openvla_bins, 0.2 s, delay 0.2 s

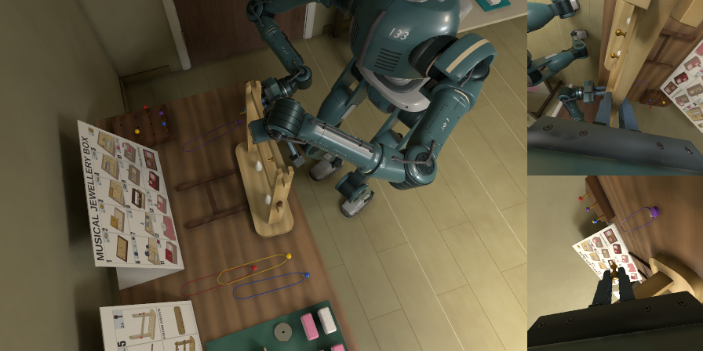R -50 -208 1196, -85 53 0, 34 56 75, 12. L 13 -104 907, -14 3 99, -95 26 -14, 14. Base. Camera 1097, -2 -44 -90

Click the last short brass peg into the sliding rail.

158 143 113 143 96 119 0 128 128 128 128 128 128 1 128 128 128
